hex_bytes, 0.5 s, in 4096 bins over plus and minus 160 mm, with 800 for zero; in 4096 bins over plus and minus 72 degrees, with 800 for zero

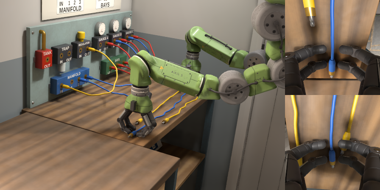R 266 579 1848, -1 100 0, -96 -1 27, 21, tips 18 -19 131, 18 18 131, -18 19 131, -18 -19 131. L 28 592 1309, 0 100 0, 89 0 -45, 22, tips 18 19 130, 18 -19 130, -18 -19 130, -18 19 131. Base. Camera 589, 3 32 95, 100 -9 0

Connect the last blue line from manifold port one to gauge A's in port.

8267E98788008037DDD2D8008008008007787AB8008008008008008008027FA803800800800D0080080180C8007F4809800800800800800800800800800
